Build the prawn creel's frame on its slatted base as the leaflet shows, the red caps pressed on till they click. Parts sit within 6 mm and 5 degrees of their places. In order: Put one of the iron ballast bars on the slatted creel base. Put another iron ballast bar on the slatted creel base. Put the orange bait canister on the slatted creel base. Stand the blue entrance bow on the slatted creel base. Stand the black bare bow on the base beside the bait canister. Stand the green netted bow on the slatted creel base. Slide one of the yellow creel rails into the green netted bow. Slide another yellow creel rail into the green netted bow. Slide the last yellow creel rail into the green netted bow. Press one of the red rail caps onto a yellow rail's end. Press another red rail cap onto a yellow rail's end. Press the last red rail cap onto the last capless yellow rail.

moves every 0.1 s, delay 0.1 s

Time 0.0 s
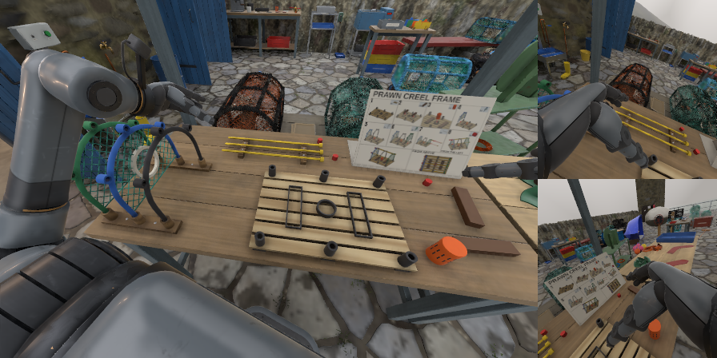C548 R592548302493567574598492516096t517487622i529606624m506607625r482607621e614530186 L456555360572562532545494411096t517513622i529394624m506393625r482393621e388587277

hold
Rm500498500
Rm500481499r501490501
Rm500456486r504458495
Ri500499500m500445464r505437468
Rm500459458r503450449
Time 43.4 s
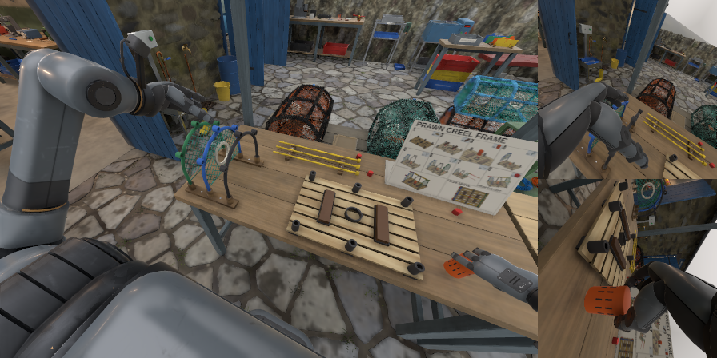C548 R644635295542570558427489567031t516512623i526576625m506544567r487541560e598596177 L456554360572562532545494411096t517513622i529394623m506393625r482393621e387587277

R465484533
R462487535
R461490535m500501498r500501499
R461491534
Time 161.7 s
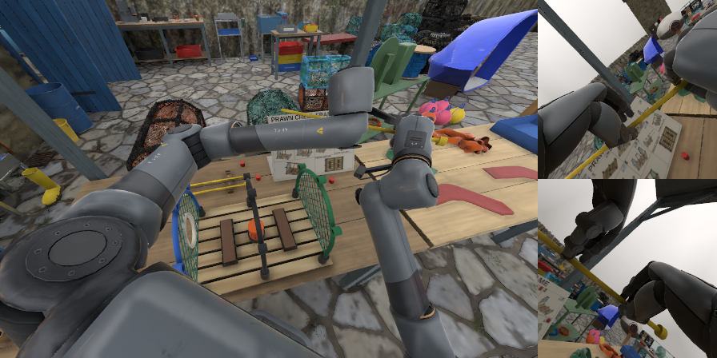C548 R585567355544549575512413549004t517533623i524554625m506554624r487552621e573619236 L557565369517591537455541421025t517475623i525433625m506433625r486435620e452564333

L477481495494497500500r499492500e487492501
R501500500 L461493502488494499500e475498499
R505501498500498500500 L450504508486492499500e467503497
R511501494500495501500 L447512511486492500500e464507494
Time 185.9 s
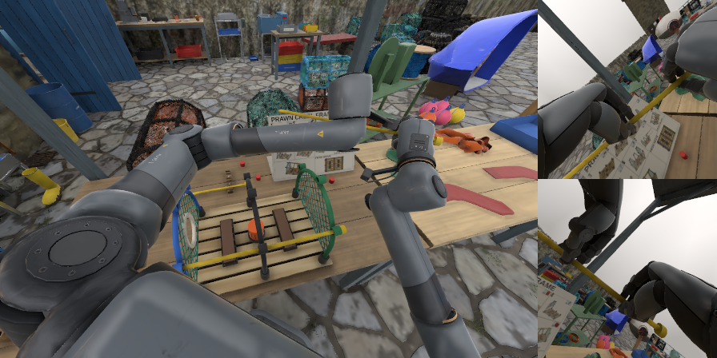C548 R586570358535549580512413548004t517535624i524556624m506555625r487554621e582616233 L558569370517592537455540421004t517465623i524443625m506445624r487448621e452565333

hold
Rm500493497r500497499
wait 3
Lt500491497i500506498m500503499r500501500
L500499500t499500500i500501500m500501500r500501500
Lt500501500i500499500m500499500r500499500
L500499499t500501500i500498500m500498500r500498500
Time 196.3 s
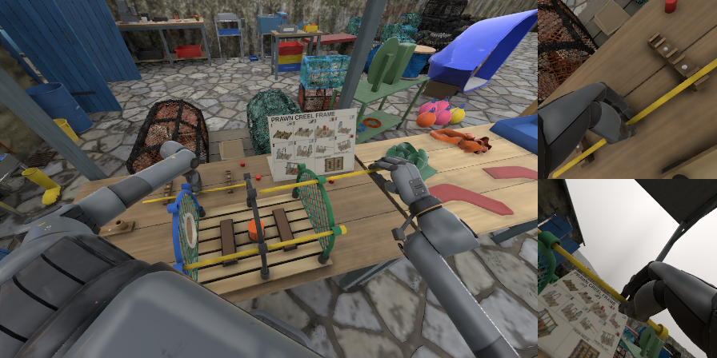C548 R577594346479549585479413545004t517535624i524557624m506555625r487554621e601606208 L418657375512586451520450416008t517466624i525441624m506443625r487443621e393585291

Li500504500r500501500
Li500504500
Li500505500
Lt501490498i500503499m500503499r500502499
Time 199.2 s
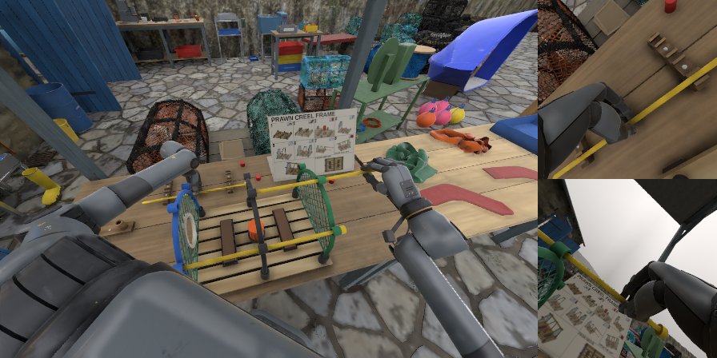C548 R570595344478549585480413545004t517535624i524557624m506555625r487554621e598608207 L418657375512586451520450416004t516465623i524444624m506444624r487445621e393585291

R495499499
R497499499
hold
hold
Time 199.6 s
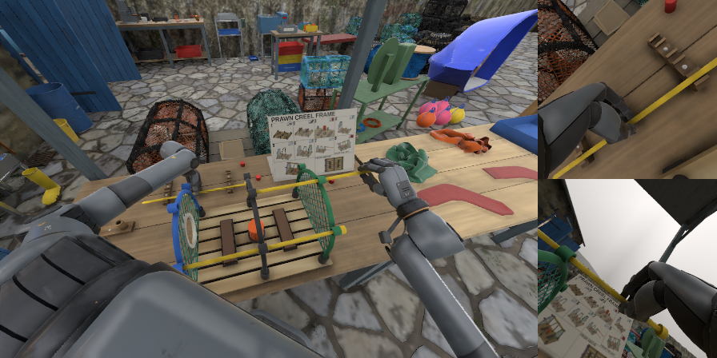C548 R568595344478549585480413545004t517535624i524557624m506555625r487554621e597609207 L418657375512586451520450416004t516465623i524444624m506444624r487445621e393585291

Rt502519493r500499500
Rt501509497i500496498m500496498
R500499499t500499500i500501500m500500501r500500499
Rm500501500r500501500
Rt500499500i500502500m500502500r500502500
Rt500499500i500502500m500503499r500503500
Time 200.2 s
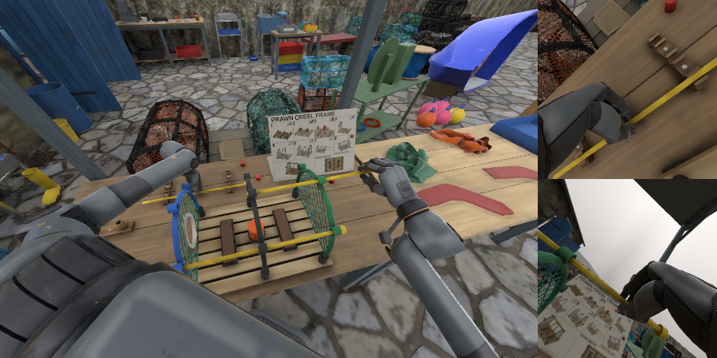C548 R568594343478549585480413545007t517533624i524558624m506556626r487555620e597609207 L418657375512586451520450416004t516465623i524444624m506444624r487445621e393585291

R501500499t500498500i500503500m500503500r500504500
R505498496t500492499i501509500m500510499r499511500
R511495493t500487499i501514500m500515500r499511500
R522495491500499501500t500484500i502517501m500518500r499513500
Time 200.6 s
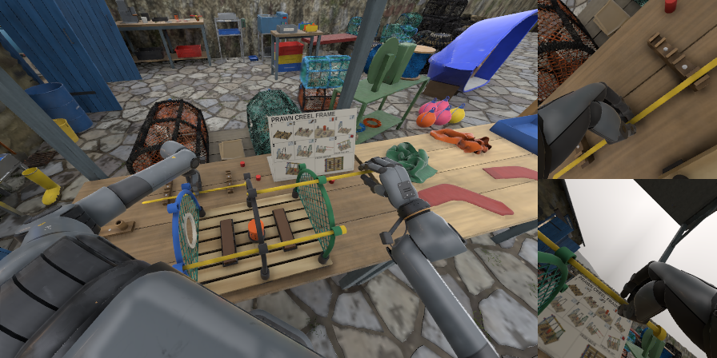C548 R569594343478549585480413545015t517530624i525562624m506561625r486560621e597609206 L418657375512586451520450416004t516465623i524445624m506444624r487445621e393585291

R532497492499497503500t500490500i501511500r499513500
R542504498498496505500r499510500
R549510504498495507500 L501500500
R551512507497494508500 Lt503481493i499511496r500504498
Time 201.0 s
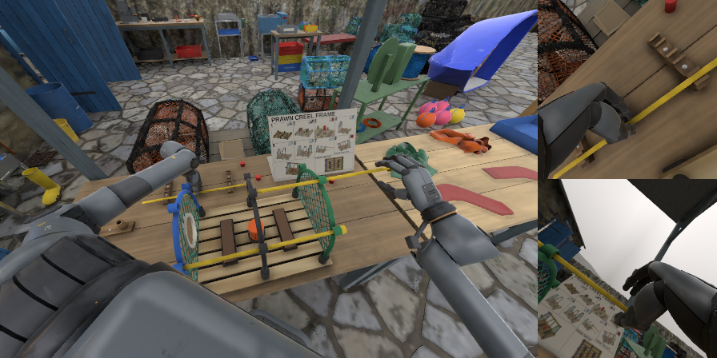C548 R582593340473549583482413545046t517516624i526578625m506578625r485577621e605601203 L418657375512586451520450416004t516465623i524445624m506444624r487445621e393585292

R549512508497494507500 L500499500
R535513513498495506500 L500494500
R517514518499495505500 L500486499
R497511513499495503500 L500474499r500502499
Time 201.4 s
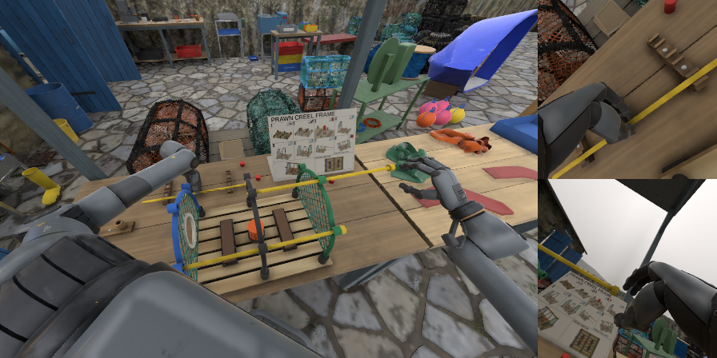C548 R602600345459548578488413547047t517515623i526578624m506579625r485578621e613591213 L418656375512586451520450416004t517466623i524444624m506445624r487446620e392584291

R482506505499496502500 L500462499
R473502497499496502500 L499454497e488476498
R468500493499495503500 L500450497e489475499
R464500492499493504500 L501449497
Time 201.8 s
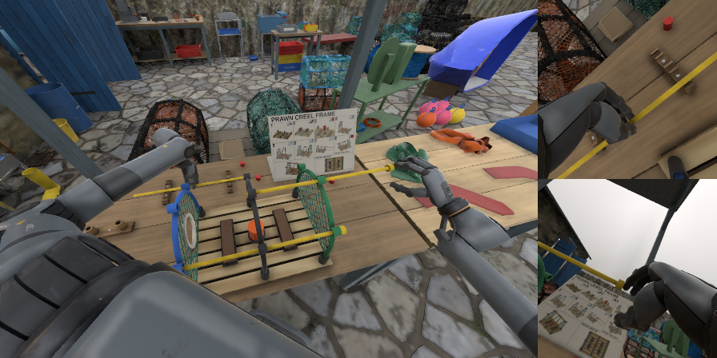C548 R596602347453547575488413547047t517515623i526578624m506579625r485578621e613592215 L418642374512587451520450416004t517465623i524444625m506445624r487446620e389578290

R462501492499491505500 L501449497
R460501492499491505500 L501449497
R459500491499491505500 L501449497
R460499491499491505500 L501450496
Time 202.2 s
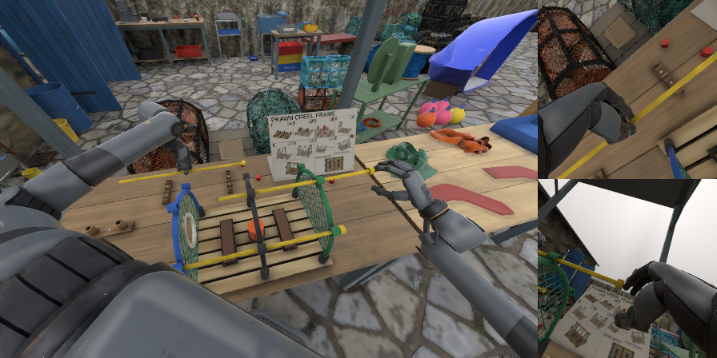C548 R579602343441545567488413547047t517515623i526578624m506579625r485578621e611593214 L419619373512587452520450416004t517465623i524444625m506445624r487446620e385569289

R462500491499491505500 L502450496
R466500493499493504500 L505450495
R472500494499495502500 L508451493e500480505
R477500494499496502500 L513452490i499512495r500500501e499472503
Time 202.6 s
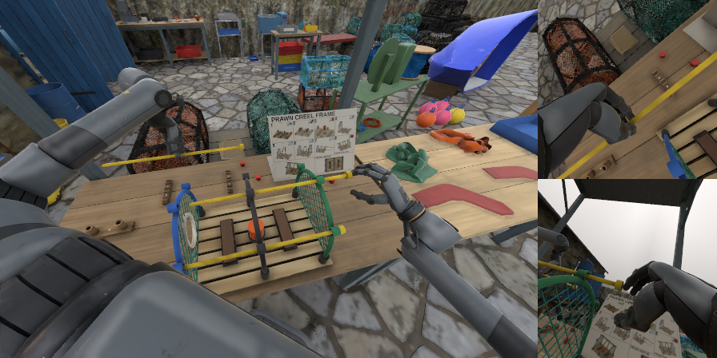C548 R562602340430541559488413547047t517515623i526578624m506579625r485578621e610596215 L420597371512587452520450416004t517465623i524444625m506445624r487446620e385562291

R480500495499497502500e498503500 L519455486e498467499
R480500495500497502500e495506501 L526463482e499471498
R480500495500497501500e494507501 L532470479r500502499e501481500
R483500496500497501500 L534480478e502489502
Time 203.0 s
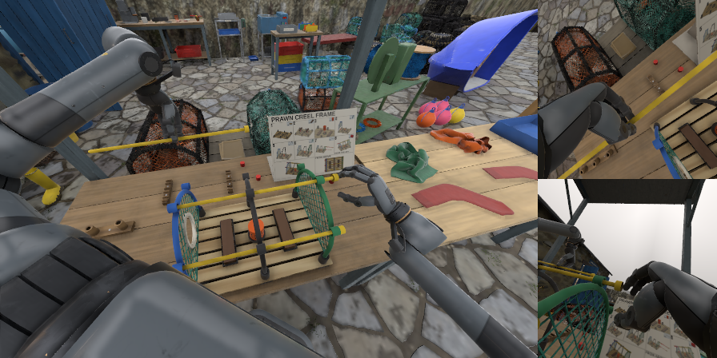C548 R550602337426539554488413547047t517515623i526578624m506579625r485578621e608599216 L430576364512587451520450416004t517465623i524444625m506445624r487446621e384548291

R487500497500498501500 L533489480
R493500499 L525495485
R499500500 L516497491
R506499501 L507499495
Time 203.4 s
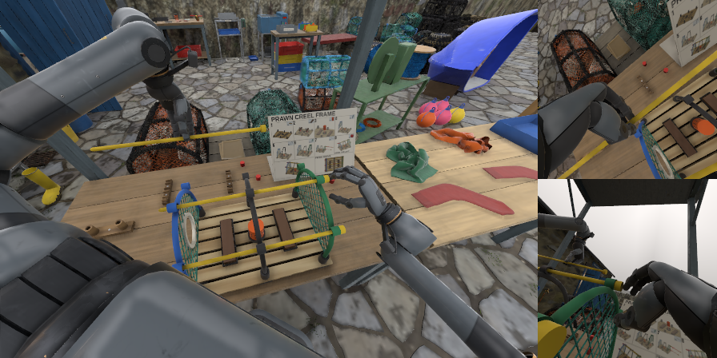C548 R546602336424539552488413547047t517515623i526578624m506579625r485578621e607599216 L441572356511587451520450416004t517465623i524444625m506445624r487446620e385546291

R513496503
R522489505500503498500
R528481506501507496500 L500500501
R527475504502510494500
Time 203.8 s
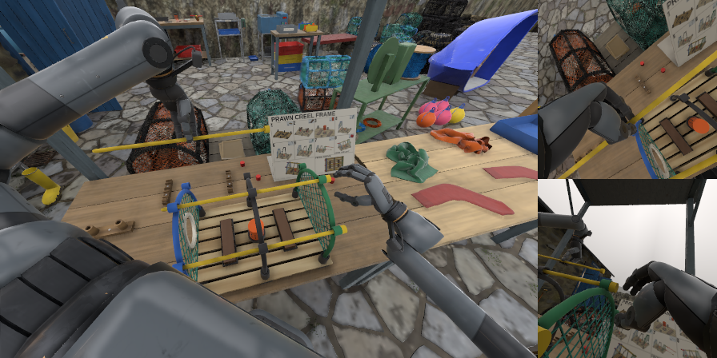C548 R551600337426540554488413548047t517515623i526578624m506579625r485578621e609597216 L443571355512586451520450416004t517465623i524444625m506445624r487446620e385545292

R523473502502512494500
R516478501501510495500 Lt501481493
R509487501501506497500
R504494501
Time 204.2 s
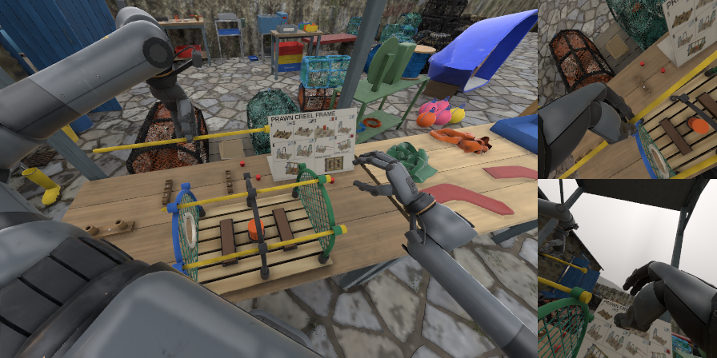C548 R562589339438544565488413548047t517515623i526578624m506579625r485578621e611594211 L443571355512586451520450416004t517465623i524444625m506445624r487446620e385545292

R501499501500501500500
hold
hold
hold
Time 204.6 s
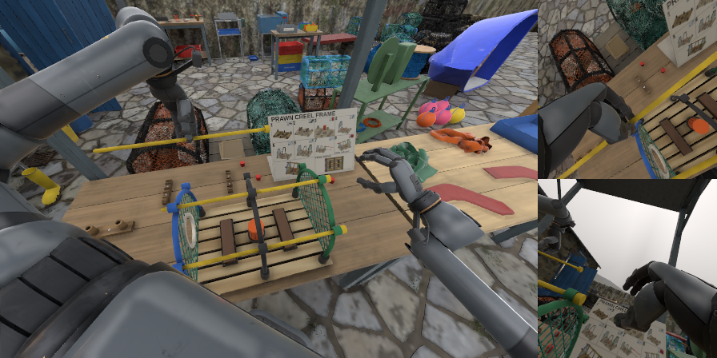C548 R563588339441545567488413548047t517515623i526578624m506579625r485578621e611594211 L443572355512586451520450416004t517465623i524444625m506445624r487446620e385545292

hold
hold
B503500505
B511500519
R500500501 B520501536
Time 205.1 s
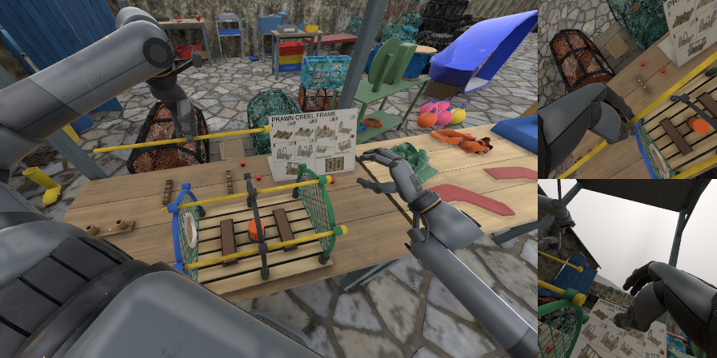C548 R563588340441544567488413547047t517515623i526578624m506579625r485578621e611594212 L443571355512587451520450416004t517465623i524444625m506445624r487446620e385545293

R499501504 L499501503 B524501545
B521501537
L499501501 B511500518
R501498495 L501498496
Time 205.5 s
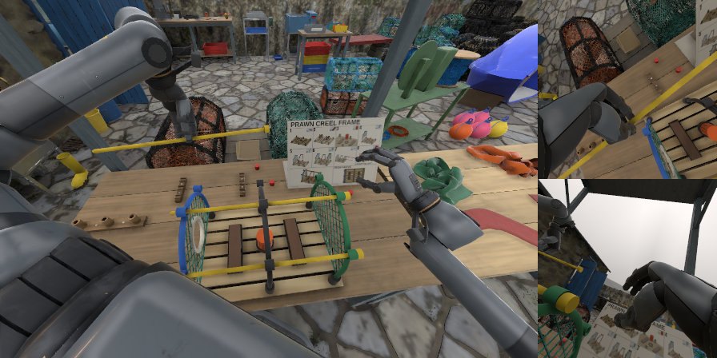C548 R562588339440545567488413548047t517515623i526578624m506579625r485578621e611594209 L443572355512586450520449416004t517465623i524444625m506445624r487446620e385545289

hold
hold
hold
hold
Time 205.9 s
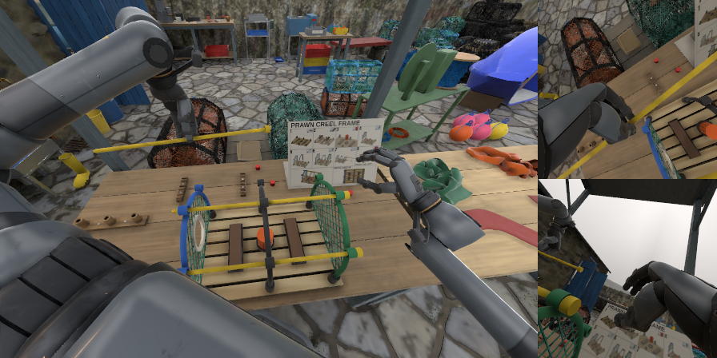C548 R563588340441544567488413547047t517515623i526578624m506579625r485578621e611594212 L443571355512587452520450416004t517465623i524444625m506445624r487446620e385545293

hold
hold
hold
hold
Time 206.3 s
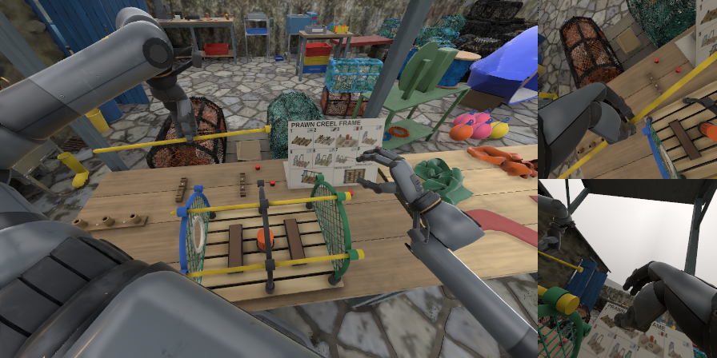C548 R563588339441544567488413548047t517515623i526578624m506579625r485578621e611594211 L443572355512586451520450416004t517465623i524444625m506445624r487446620e385545292

hold
Le500504501
Le501511504
Le502514506
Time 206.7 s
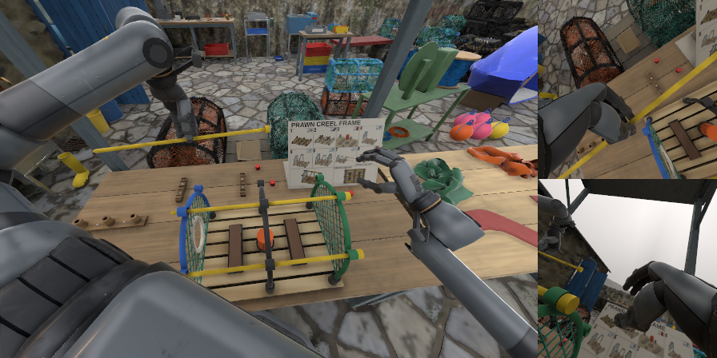C548 R563588339441545567488413548047t517515623i526578624m506579625r485578621e611594210 L443572355512586451520450416004t517465623i524444625m506445624r487446620e385547292

R501498499500501500500 L503499499e503512507
R503496500500503499500 L510499500502501500500e501503503
R508489501500507497500 L521499500505503500500
R517476504501511496500 L534498498509505500500
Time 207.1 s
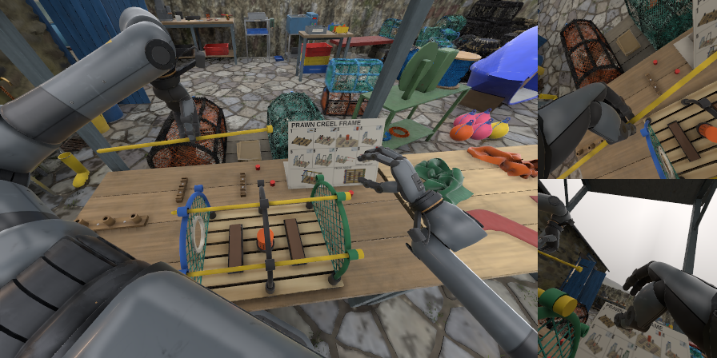C548 R564587339443545569489413548047t517515623i526578624m506579625r485578621e611594210 L446572355511588453519452414004t517465623i524444625m506445624r487446620e386550294

R521471504501513495500 L541498497510506500500
R516475500501513495500 L539498498510506499500
R511480497501512496500 L535498499509505499500
R508481495500512496500 L534498500509505499500e509486510
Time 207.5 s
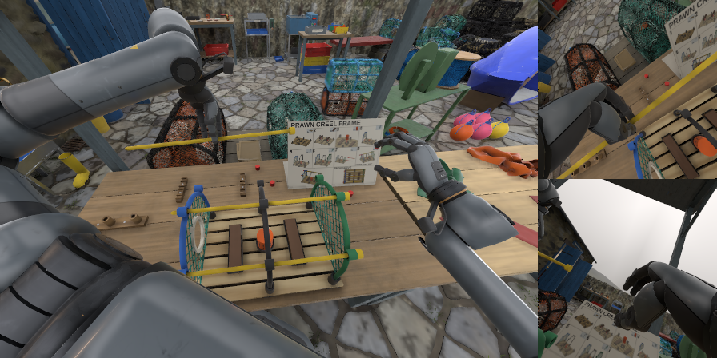C548 R572576341461548579492413549047t517515623i526578624m506579625r485578621e610594208 L462572355507593465511464407004t517465623i524444625m506445624r487446620e388541296

R506481492500514495500 L540498500511505499500e513516526
R504480490501516495500 L548498499512507498500e519528535
R503481488501517495500 L552498499512508499500e526527538
R502482485500517494500 L553498499513507499500t500481493i499513494r500501500e533525538
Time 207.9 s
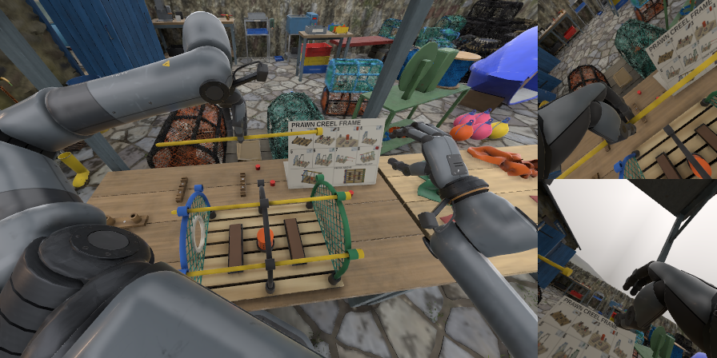C548 R575567337482549585497413549047t517515623i526578624m506579625r485578621e608598205 L481571355506598480502480402004t517465623i524444625m506445624r487446620e395543306

R501482484500518494500 L554498497514507499500e537520536
R499484484501518495500 L554498497514508499500e540515531
R498488487501518495500 L553498497514508499500e541512527
R499492494500517495500 L553499498514508499500e541509523
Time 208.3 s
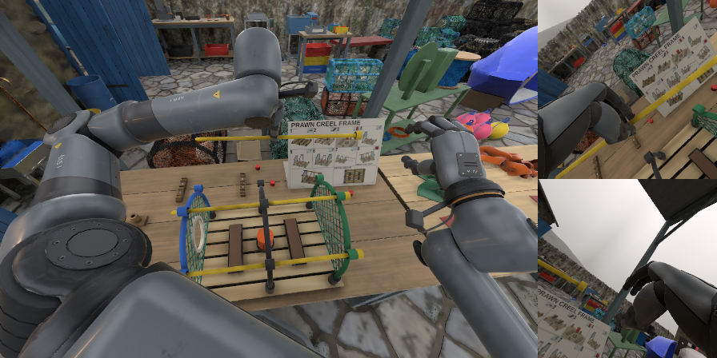C548 R576560330510549587503413549047t517515623i526578624m506579625r485578621e603603206 L504570355505600500491500400004t516466623i524445624m506445624r487445621e411552322

R503503510500510497500e496506519 L553500499513508499500
R507514524500503499500e497504516 L552499499513507499500
R508515524e495504512 L552499499514507499500
R504510517e496503509 L552500499514508499500t502481493i499511495
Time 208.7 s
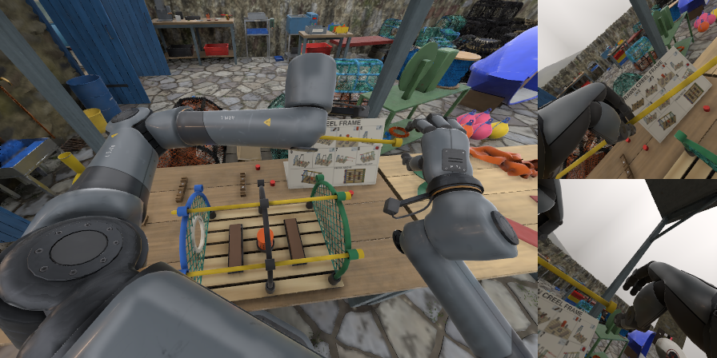C548 R579563337523548584506413548047t517515623i526578624m506579625r485578621e600607214 L531569355506597522478523405004t516466623i524445624m506445624r487445621e435555332

R501504508 L548499498512508499500
L542499498511507499500
L531500500509505499500
R500500499 L519500501505503499500
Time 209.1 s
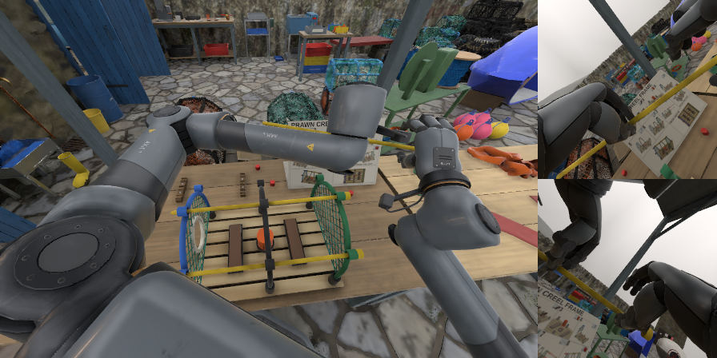C548 R579564339523548585506413548047t517515623i526578624m506579625r485578621e599607216 L548569355509593536469537412004t516466623i524445624m506445624r487445621e448555335

L508500501502501499500
hold
hold
hold
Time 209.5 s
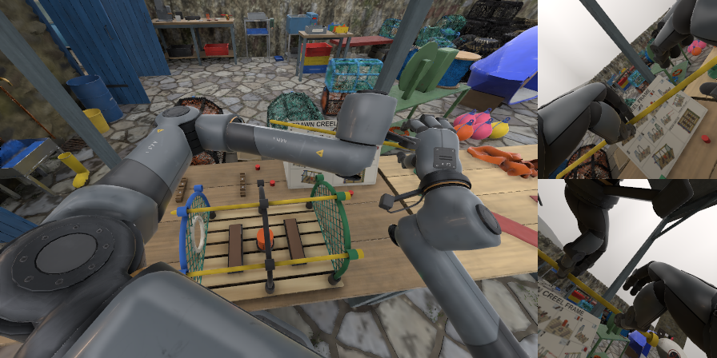C548 R579564339522548585506413548047t517515623i526578624m506579625r485578621e599607216 L552569355510591539468540414004t516466623i524445624m506445624r487445621e452555335

R500500500
Lt503480494i499511496r500503499
hold
L500499500
hold
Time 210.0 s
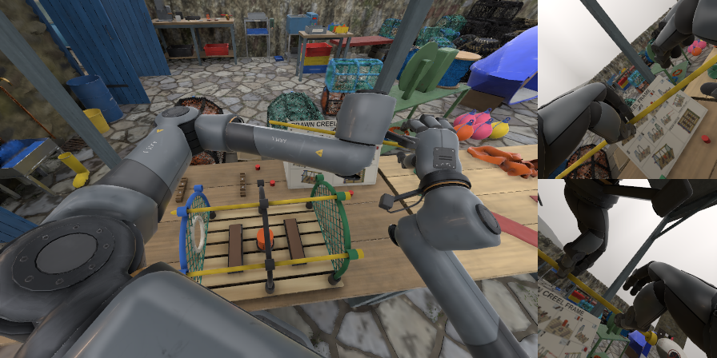C548 R579564339522548585506413548047t517515623i526578624m506579625r485578621e599607216 L552569355510591539468540414004t517466624i524445624m506445624r487446621e451555335

hold
R501502502500501500500t500504500i500498500m500497500r500498500
R502506506500502500500t500506500i499492500m500495500r501492500
R502510510500504500500i499494500m500495500r500495500
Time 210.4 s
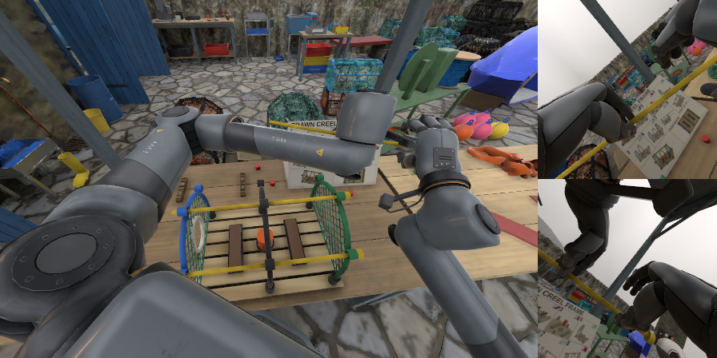C548 R579564339523548585506413548045t517516623i526578624m506578625r485578621e599608216 L552569356510591539468540414004t517466624i524445624m506445624r487446621e451555335

R502511511500504500500t500504500i500496500m500495500r500495500
R502510510499504500500t500504500i500496500m500495500r500496500
R502508507m500496500
R501504503500501500500t501500500i500501500m500499500
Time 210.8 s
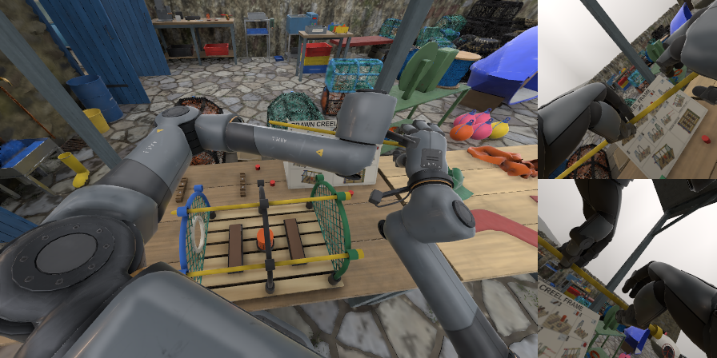C548 R581569344528549583509413548033t517522623i526571624m506571625r485571621e595610219 L552569355510591539469540414004t517466624i524445624m506445624r487446621e452555335

R501501500t500505499i500498500m500498499
Rt500501500i500499500m500499500
Rt500504500i500498500m500498500
Rt500500501i500499500r500498500
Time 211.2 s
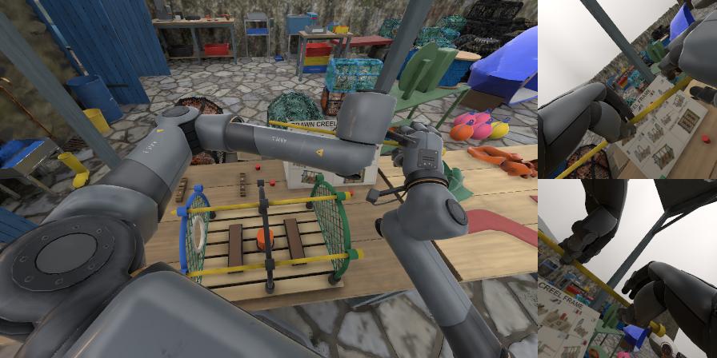C548 R581570345528549583510413548025t517526623i525568624m506568625r485569621e594611220 L552569356510591539468540414004t517466624i524445624m506445624r487446621e452555335

Rt500504500i500496500m500495500r500496500 L500500500
Rt500504500m500495500r500496500
Rt500505500i500496500m500495500r500496500
Rt500504500i500496500m500495500r500496500
R500500500t500504500i500496500m500495500r500496500
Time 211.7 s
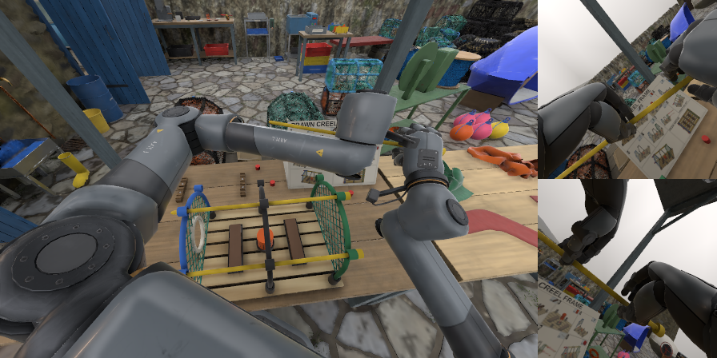C548 R581570345528549583510413548017t517530624i525564624m506563625r486565621e594611220 L552569356510591539469540414004t517466624i524445624m506445624r487446621e452555335

Rt500504500i500496500m500495500r500496500
Rt500504500i500496500m500495500r500496500
Rt500504500i500496500m500495500r500496500
Rt500499500i500495500m500500499r500496500
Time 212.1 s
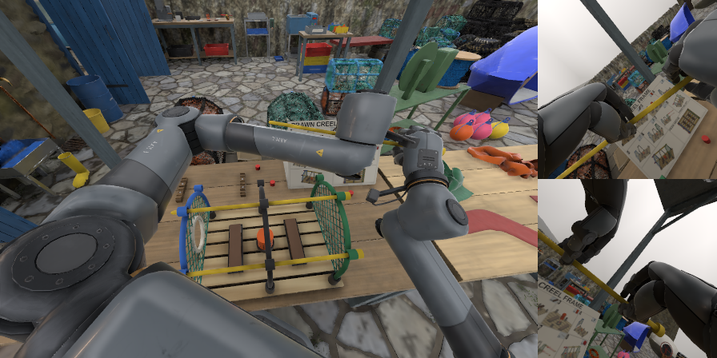C548 R581570345528549583510413548008t517534624i525559625m506558625r486559621e594611220 L552569356510591539469540414004t517466624i524445624m506445624r487446621e452555335

Ri500495500r500496500
Rt500509498i500497499m500496499r501494500
Rt501518494i500495497m500494498
Rt502523492i499491496m500493498
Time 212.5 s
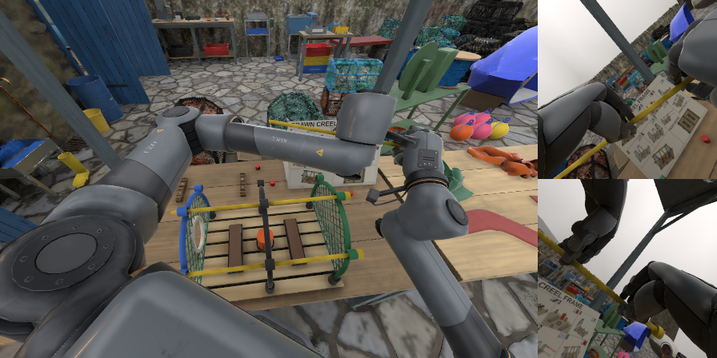C548 R581570345528549583510413548007t517533624i524556625m506556624r487554621e594611220 L552569356510591539468540414004t517466624i524445624m506445624r487446621e452555335

Ri499490496r500497499
Rt503519493m500493497r500496498
hold
hold
Rr500498499
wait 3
Rt501510497i500495498m500496498r500499500
Rt500499500i500499500m500499500r500499500
R500500500i500501500m500501500r500501500
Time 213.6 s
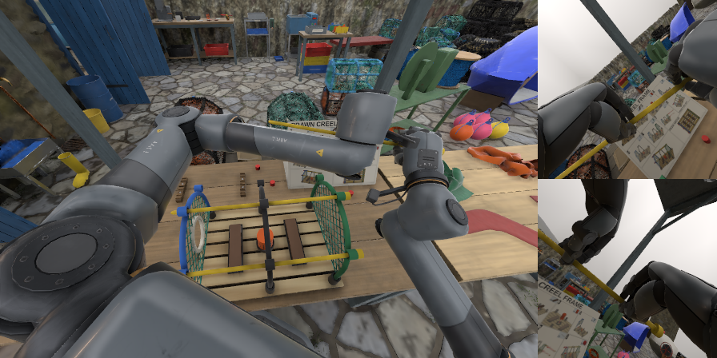C548 R581570345529549582510413548004t517535624i524557624m506556625r487551621e594611220 L552569356510591539468540414004t517466624i524445624m506445624r487446621e452555335

Rt500499500i500502500m500502500r500502500
Rt500499500i500503500m500503500r500503500
Rt500498500i500503500m500503500r500504500
Rt500493500i501507500m500509500r499510500
Rt500495500r499510500
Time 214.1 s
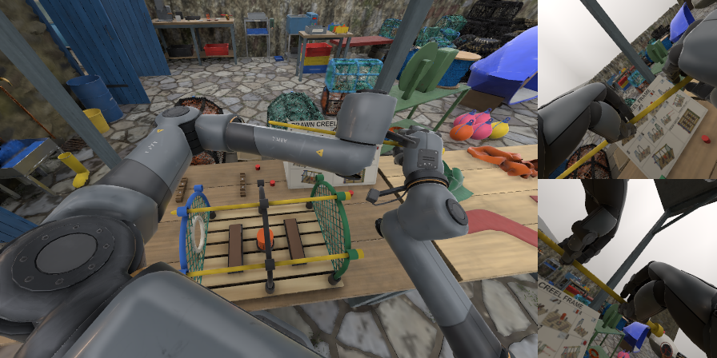C548 R581570345528549583510413548010t517533624i525560625m506559625r487554620e594611220 L552569356510591539469540414004t517466624i524445624m506445624r487446621e452555335

Rr499509500
hold
hold
hold
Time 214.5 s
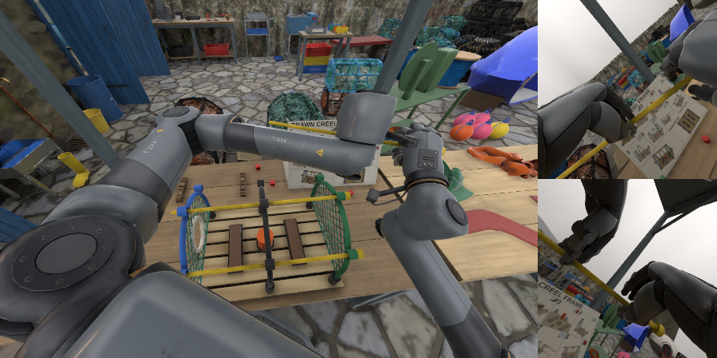C548 R581570345528549583510413548022t517528624i525566625m506566625r486565620e594611220 L552569356510591539468540414004t517466624i524445624m506445624r487446621e452555335

hold
R500500500 Lt502480493m500505498
R500500501
R500500501
R500501501
R500501501
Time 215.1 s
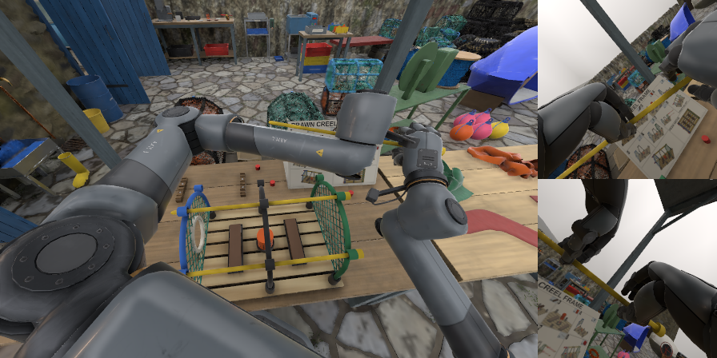C548 R581570345528549583510413548022t517528624i525566625m506567625r486566620e594611220 L552569356510591539469540414004t517466624i524445624m506445625r487446621e452555335

hold
R500500501
hold
hold
hold
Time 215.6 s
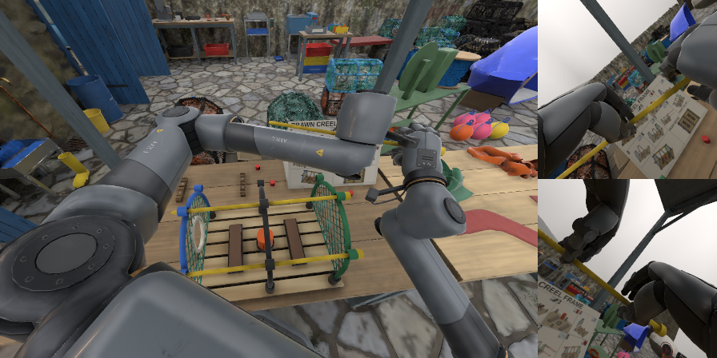C548 R581571346528549583510413548022t517528624i525566625m506567625r486566620e594611220 L552569356510591539468540414004t517466624i524445624m506445625r487446621e452555335

Rt500506500i500495500m500494500r500496500
R500500499
Rt500506500i500495500m500494500r500496500
Rt500506500i500495500m500494500r500496500
Rt500505500i500495500m500494500r500496500
